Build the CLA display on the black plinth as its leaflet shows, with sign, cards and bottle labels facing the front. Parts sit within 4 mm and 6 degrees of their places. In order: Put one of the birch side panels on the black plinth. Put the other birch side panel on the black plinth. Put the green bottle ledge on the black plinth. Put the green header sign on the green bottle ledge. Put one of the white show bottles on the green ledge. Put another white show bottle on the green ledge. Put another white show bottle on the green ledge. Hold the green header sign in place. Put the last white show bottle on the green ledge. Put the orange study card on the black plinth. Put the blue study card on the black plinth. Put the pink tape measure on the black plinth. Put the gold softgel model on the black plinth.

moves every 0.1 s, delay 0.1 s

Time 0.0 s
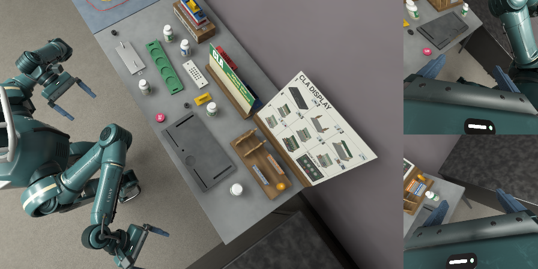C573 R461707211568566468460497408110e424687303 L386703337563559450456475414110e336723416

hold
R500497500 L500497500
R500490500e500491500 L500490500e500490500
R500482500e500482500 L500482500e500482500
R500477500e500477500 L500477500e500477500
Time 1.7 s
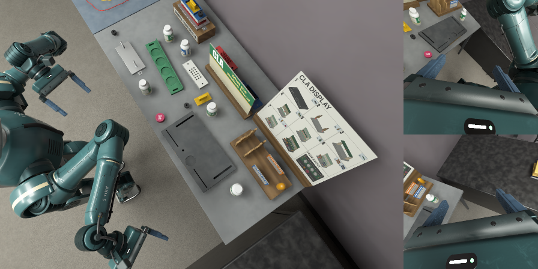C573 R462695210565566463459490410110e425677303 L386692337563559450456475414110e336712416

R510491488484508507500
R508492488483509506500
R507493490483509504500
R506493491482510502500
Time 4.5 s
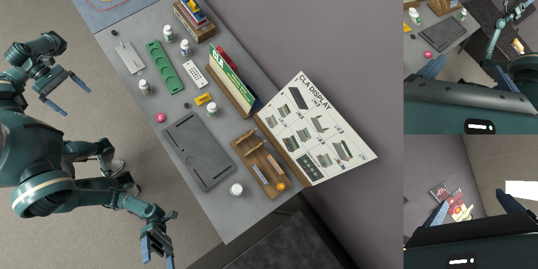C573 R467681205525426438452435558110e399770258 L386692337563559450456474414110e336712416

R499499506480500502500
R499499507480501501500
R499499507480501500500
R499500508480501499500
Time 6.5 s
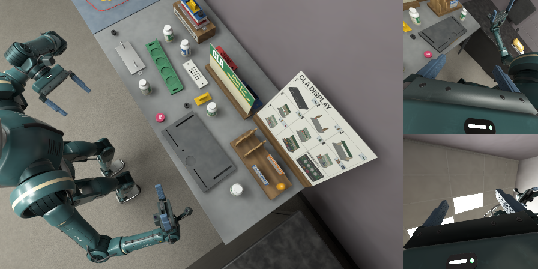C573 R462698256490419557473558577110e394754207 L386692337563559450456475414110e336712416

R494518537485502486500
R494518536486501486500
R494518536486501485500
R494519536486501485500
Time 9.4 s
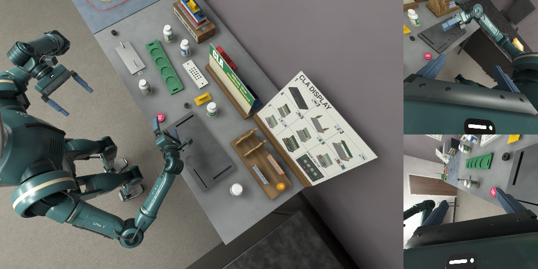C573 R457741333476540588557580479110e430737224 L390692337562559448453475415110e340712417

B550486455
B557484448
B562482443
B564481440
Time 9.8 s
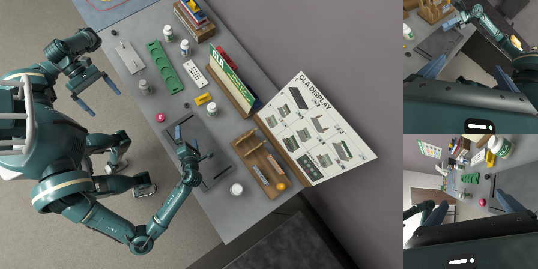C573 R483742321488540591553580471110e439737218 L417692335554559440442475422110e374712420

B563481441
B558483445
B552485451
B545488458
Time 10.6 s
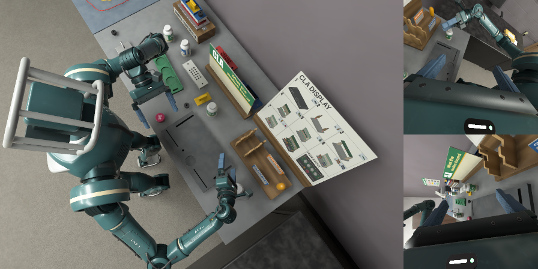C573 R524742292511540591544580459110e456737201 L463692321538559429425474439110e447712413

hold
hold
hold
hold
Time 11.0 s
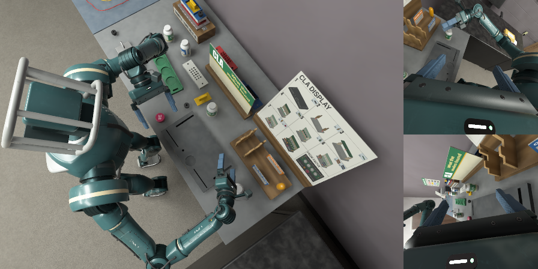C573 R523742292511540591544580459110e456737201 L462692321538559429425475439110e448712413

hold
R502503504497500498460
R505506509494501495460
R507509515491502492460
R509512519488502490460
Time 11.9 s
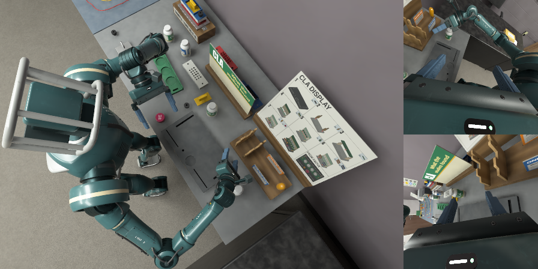C573 R529749302523557579555559441061e464735207 L462692321538559429425475439110e448712413

R511514521483503489500
R512514520483503490500
R512514520483504491500
R512514520483505491500
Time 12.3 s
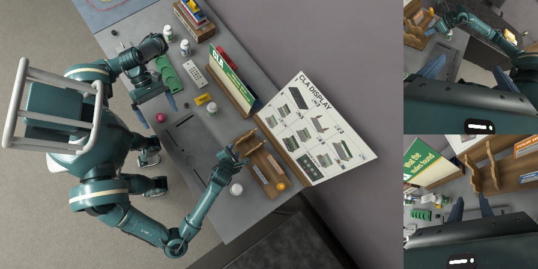C573 R534755311535570562559535427034e472734217 L462692321538559429425475439110e448712413

R512514521483505491500
R512515520484504492500
R512516518487503494500
R512516514490503496500
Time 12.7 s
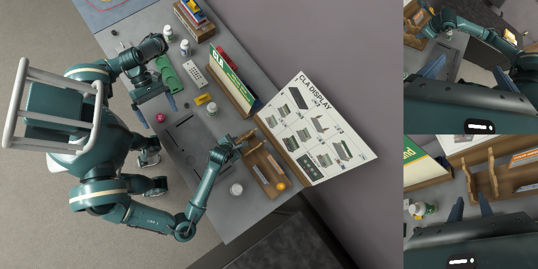C573 R539761319547578542557509418034e479734231 L462692321538559429425475439110e448712413

R510513509495502497500
R507508505
R503505502
hold
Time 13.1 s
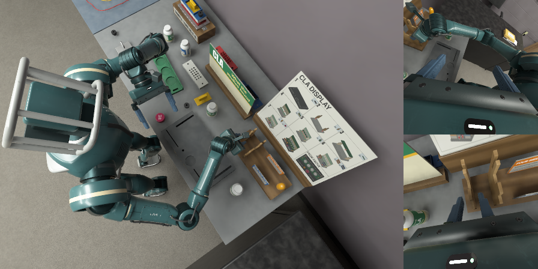C573 R543766323552579533554500416034e481734239 L462692321538559429425475439110e448712413

hold
hold
R504507503
R509514506
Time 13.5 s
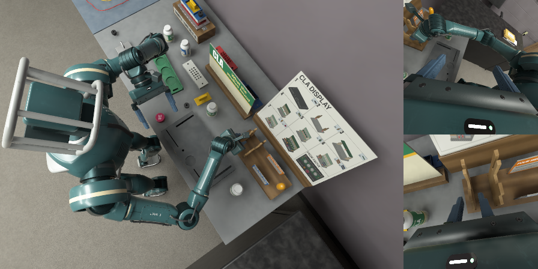C573 R544767324552579534555500416034e481734240 L462692321538559429425475439110e448712413

R513521510
R516523511500499500500
R514521510
R511516507
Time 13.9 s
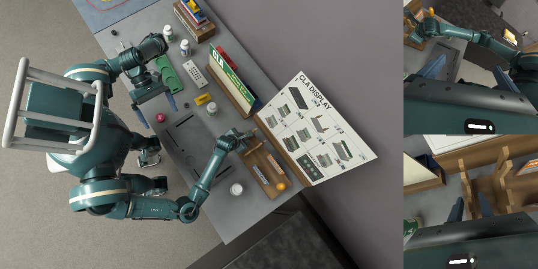C573 R549776327551579534555500417034e481736245 L462692321538559429425475439110e448712413

R506509504
hold
hold
R500500499500500500466
hold
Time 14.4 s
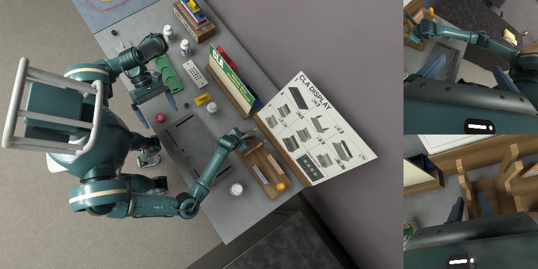C573 R551779329551579534555500417034e481736249 L462692321538559429425475439110e448712413

hold
hold
hold
hold
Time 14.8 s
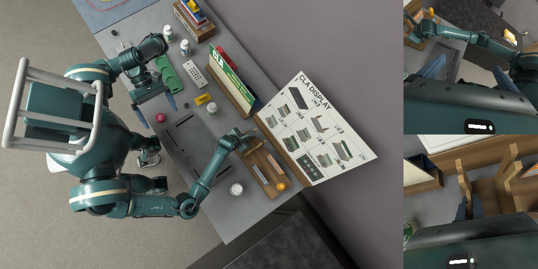C573 R551779329551579534555500417008e481736249 L462692321538559429425475439110e448712413

hold
hold
R500491500
R498481501
R492474503
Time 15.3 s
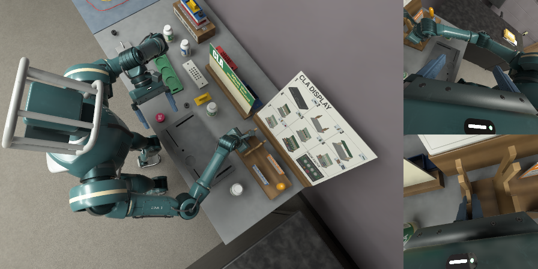C573 R551777329551579534555500417008e481736248 L462692321538559429425474439110e448712413

R482474506
R469475511
R459476515
R452480517499499500500
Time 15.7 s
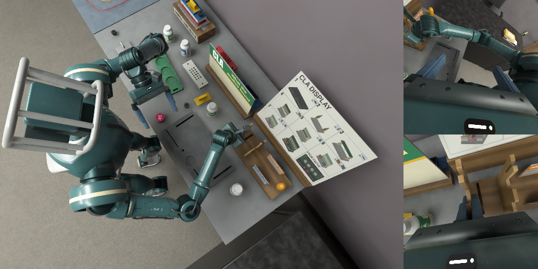C573 R542766332551579534555500417008e482734247 L462692321538559429425474439110e448712413

R450484517
R448489518
R448492519
R447496519500499501500
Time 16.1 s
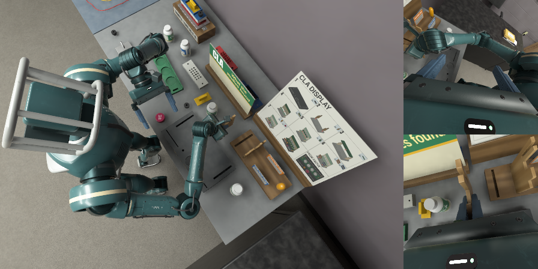C573 R522760340551579534556499417008e481735249 L462692321538559429425474439110e448712413

R446500519
R448504518500499500500
R448507518e499499520
R449511518e505487521
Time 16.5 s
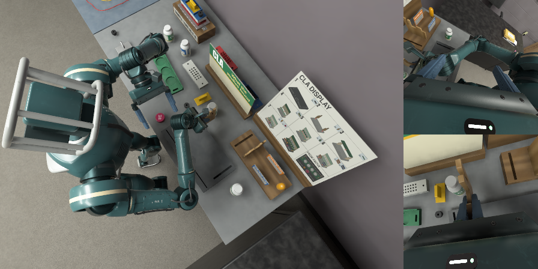C573 R500760348551579535557500418008e479739256 L462692321538559429425474439110e448712413

R451514517500499500500e507481523
R456516515e505483524
R463516512e503485523
R476514508e501490516
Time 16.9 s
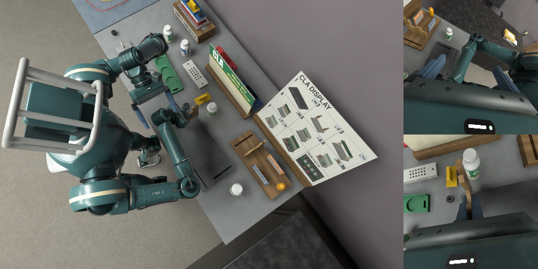C573 R480766355551579535558499418008e482733266 L462692321538559429425475439110e448712413

R488511504e501494507
R497506501
hold
hold
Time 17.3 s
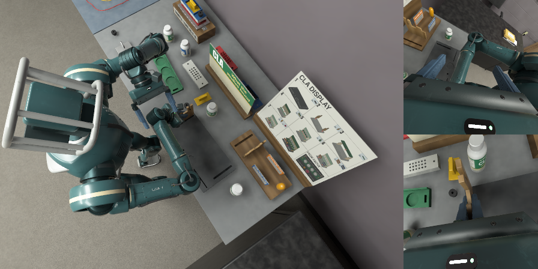C573 R476770356550579535558500418008e482730270 L462692321538559429425475439110e448712413

hold
R499506499
R499512499500499500500
R499514499
R500512499
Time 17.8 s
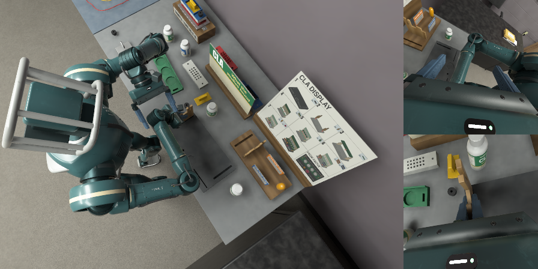C573 R475773356550579536558500419008e481731270 L462692321538559429425475439110e448712413

R500511499
R500510500
R500509500
R500508500
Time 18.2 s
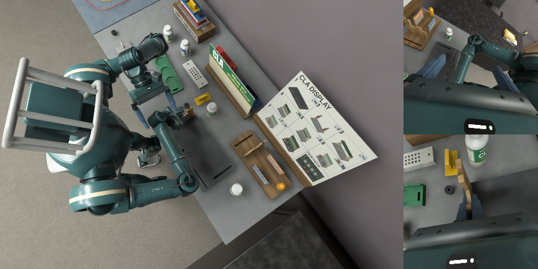C573 R475777356550579536558500419008e481733269 L462692321538559429425475439110e448712413

R500505500
hold
hold
R500501500500500500520
R500500500
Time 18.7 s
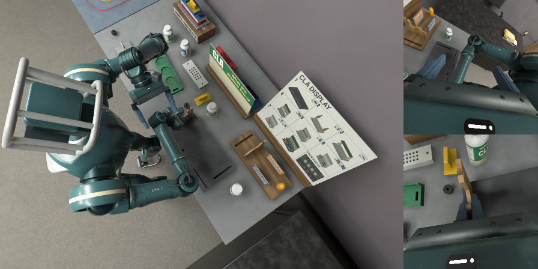C573 R475779356550579536558500419008e480734269 L462692321538559429425475439110e448712413

hold
hold
hold
hold
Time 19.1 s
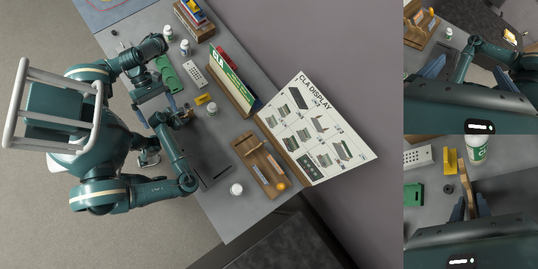C573 R475779356550579536558500419028e480734269 L462692321538559429425475439110e448712413

hold
hold
R495492497
R489483493e504492501
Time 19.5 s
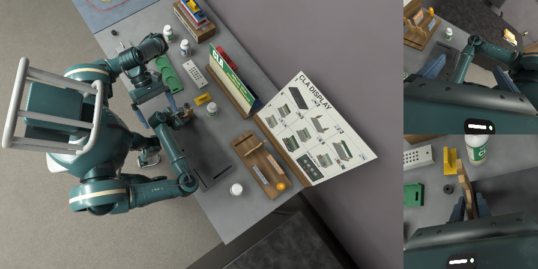C573 R475779356550579536558500419028e480734269 L462692321538559429425475439110e448712413

R485476489e509479503
R485474488e509478503
R491472488e508480500
R499473489499500500506e508480497
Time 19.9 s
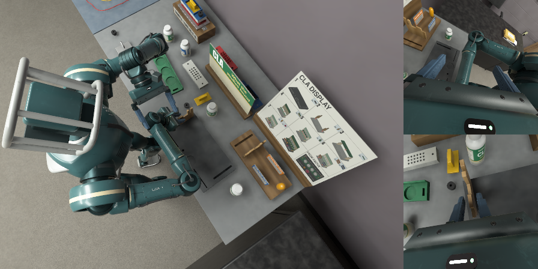C573 R470770352550579536558500419028e483728269 L462692321538559429425475439110e448712413

R514478492e510478490
R525484494500500500500
R533489493501501499500
R533492490
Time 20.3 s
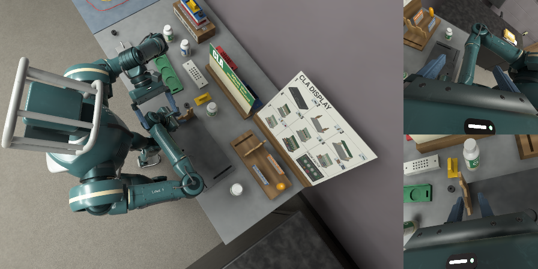C573 R474761348550579536558499419034e486720265 L462692321538559429425475439110e448712413

R533495487
R532496486
R532498484
R532498483501501499500
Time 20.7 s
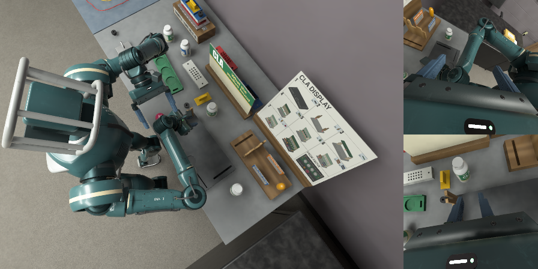C573 R488758343551578536558499418034e488717254 L462692321538559429425475439110e448712413

R532499482
R531499482
R530499482500500499500
R530500482
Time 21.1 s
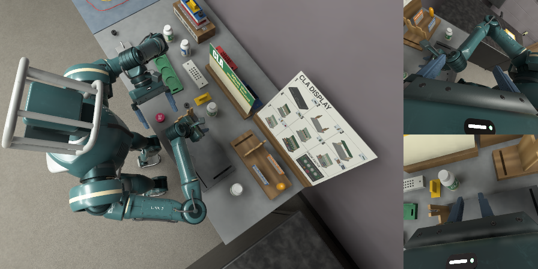C573 R501758336552577536557500418034e488715243 L462692321538559429425475439110e448712413

R530500482501501499500e497494477
R530500481
R530500481
R531500481
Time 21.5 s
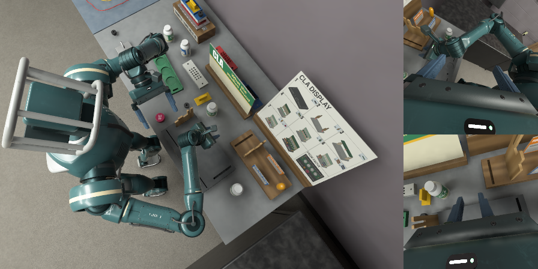C573 R513758328553576536557499418034e487713233 L462692321538559429425475439110e448712413

R531500482501501499500
R530500482
R530502482
R531502481500500499500
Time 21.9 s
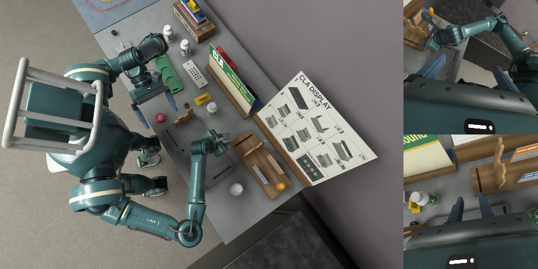C573 R526758320554576536556500417034e484712226 L462692321538559429425475439110e448712413

R530503482
R530504483501501499500e497497491
R530507484e498498494
R530509485
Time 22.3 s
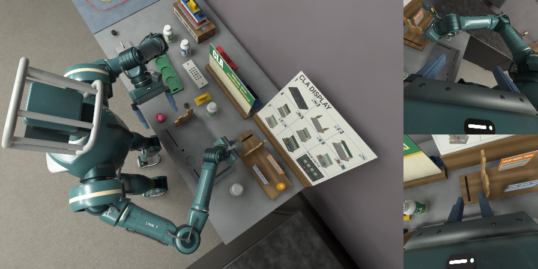C573 R538759313555575537556500417034e483712222 L462692321538559429425475439110e448712413

R528513490500500499500
R524515496
R516514501
R509509503
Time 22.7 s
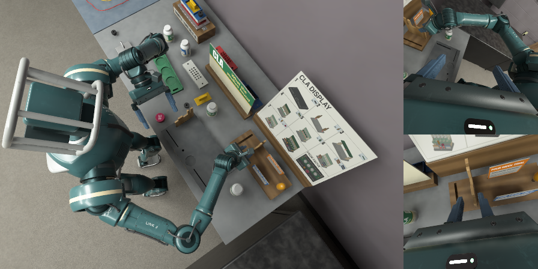C573 R550764308556574537556499417034e483713223 L462692321538559429425475439110e448712413

R503504502
hold
hold
hold
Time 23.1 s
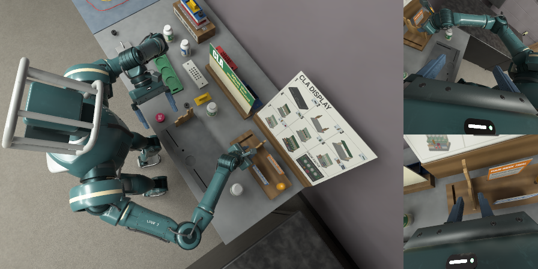C573 R552767309556574537555499417034e484714225 L462692321538559429425475439110e448712413

R505507504
R511514508
R515521511
R517523511501501500500
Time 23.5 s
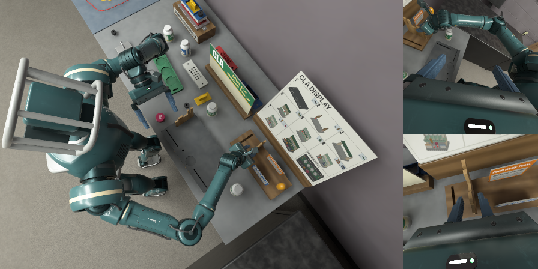C573 R555770311556574537555499417034e484716228 L462692321538559429425475439110e448712413

R516521510
R513516509
R507509505
hold
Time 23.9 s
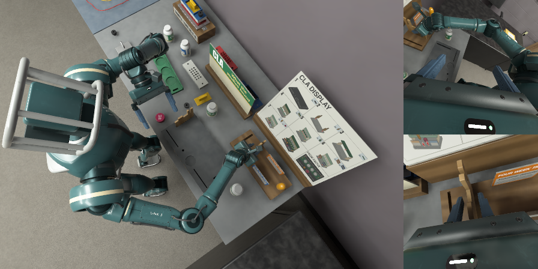C573 R561778315556574537555500416034e486720236 L462692321538559429425475439110e448712413

hold
R500500500500500500466
R500500500
hold
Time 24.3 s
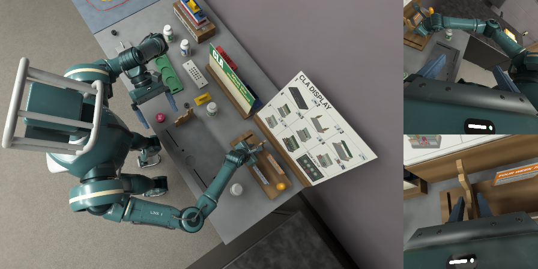C573 R561779315556574537555500416026e486720237 L462692321538559429425475439110e448712413

hold
hold
hold
hold
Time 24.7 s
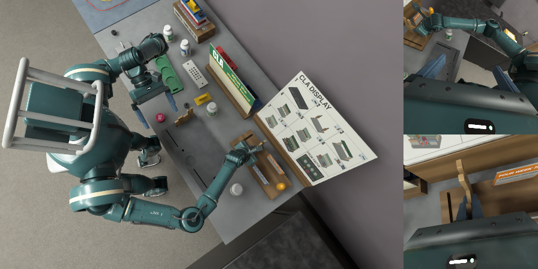C573 R561779315556574537555500416008e486720237 L462692321538559429425475439110e448712413

hold
R500491500
R499481499
R494474496e501484488
R486473490
R474474482500499500500
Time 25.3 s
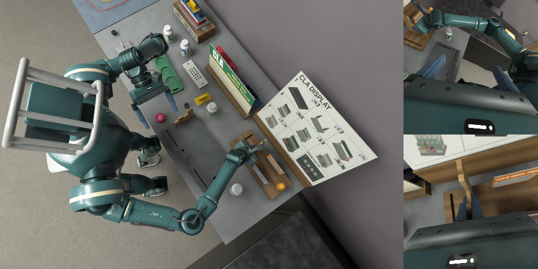C573 R560772314556574537555500416008e486717234 L462692321538559429425474439110e448712413

R465478475
R459483470500498500500
R457490469
R456500469
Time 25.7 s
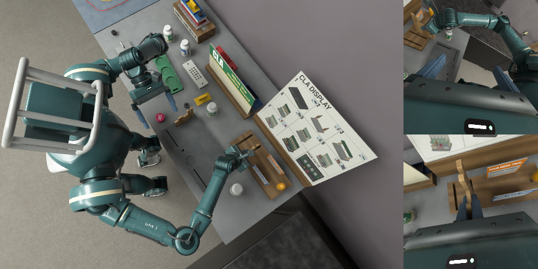C573 R547763305556574538556500417008e481712219 L462692321538559429425474439110e448712413

R457508470500499501500e476498463
R461514473500498501500
R468515477
R479515485
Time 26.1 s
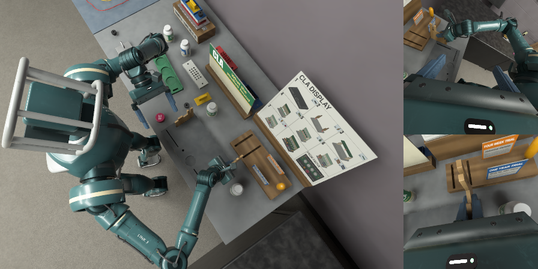C573 R529764293555574539558500418008e471712203 L462692321538559429425474439110e448712413

R490512493
R497507498
hold
hold
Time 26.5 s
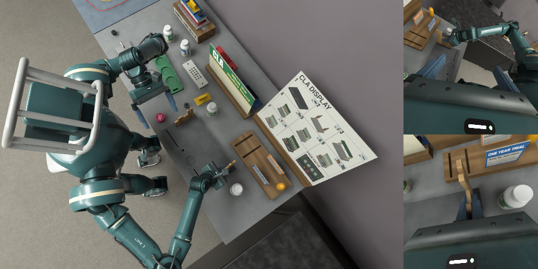C573 R524769289555574539558500419008e467713199 L462692321538559429425474439110e448712413

hold
R499506500
R499512500
R499515500
R500512500
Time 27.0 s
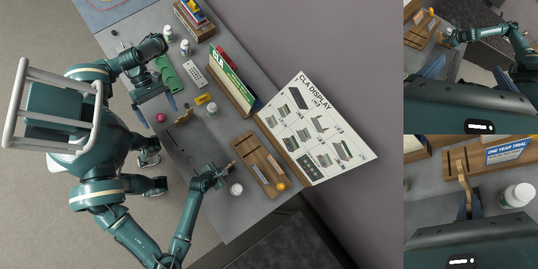C573 R523772289555574539558500419008e467715199 L462692321538559429425475439110e448712413

R500511499
R500510500
R500509500
R500508500
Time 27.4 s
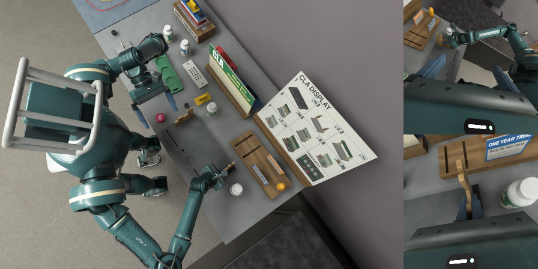C573 R523777289555574539558500418008e467717200 L462692321538559429425475439110e448712413

R500505500
hold
hold
R500501500500500500520
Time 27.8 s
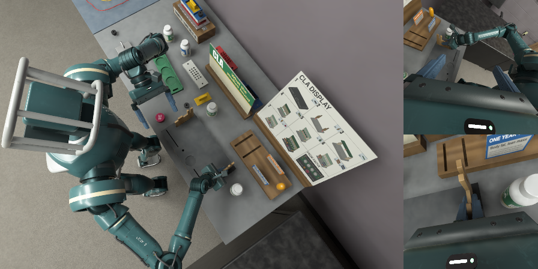C573 R523778289555574539558500419008e467718200 L462692321538559429425475439110e448712413

hold
hold
R500499500
hold
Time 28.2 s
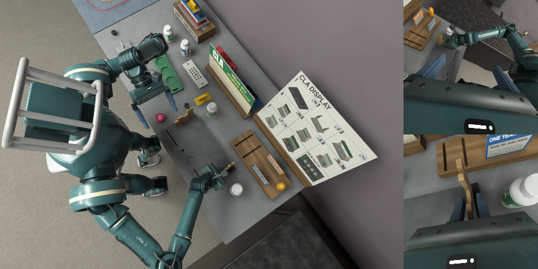C573 R523779289555574539558500419028e467718200 L462692321538559429425475439110e448712413

hold
hold
hold
R495493496 L503503505500497500492
R489485492e494488490 L507507511501493500500
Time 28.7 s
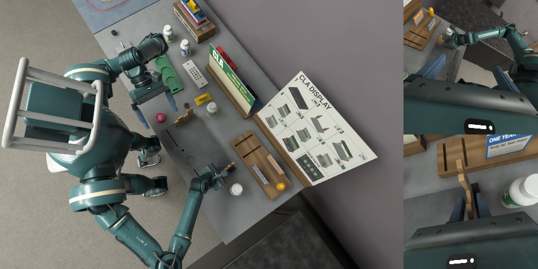C573 R523779289555574539558500419028e467718200 L462692321538559429425475439110e448712413

R484479488 L512512518502488500500
R483476487 L516516523502484500500
R486476484500499500500 L518518527502481500500
R491476482500497500500 L518519529502480500500
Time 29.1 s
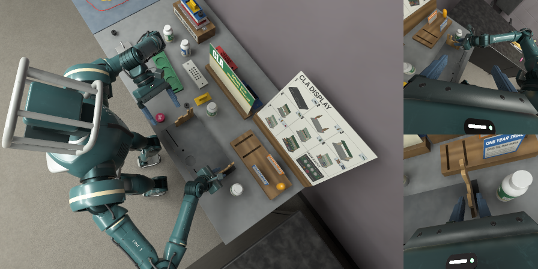C573 R518771284555574539558500418028e462713195 L467696328548560437435476428102e443714418

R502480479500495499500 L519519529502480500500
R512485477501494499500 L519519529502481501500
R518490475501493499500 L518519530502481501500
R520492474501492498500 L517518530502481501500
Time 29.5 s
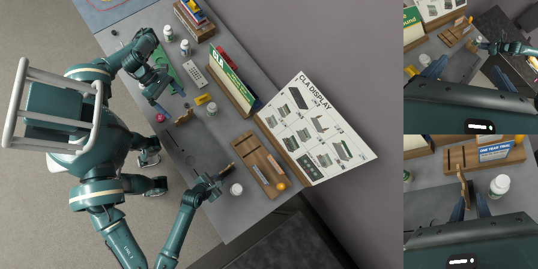C573 R517762276553573542563499422028e454707188 L475704339563562454458478412102e436716424

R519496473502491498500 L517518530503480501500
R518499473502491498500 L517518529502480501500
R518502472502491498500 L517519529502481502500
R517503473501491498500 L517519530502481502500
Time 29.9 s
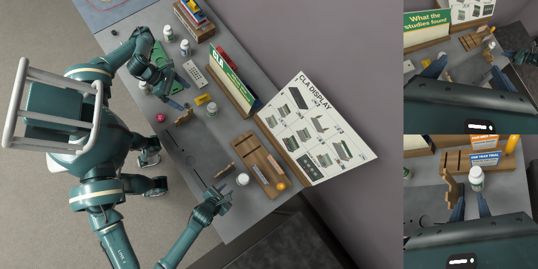C573 R525760265550571550572500430028e448704184 L482712352572564475484480403102e431718427

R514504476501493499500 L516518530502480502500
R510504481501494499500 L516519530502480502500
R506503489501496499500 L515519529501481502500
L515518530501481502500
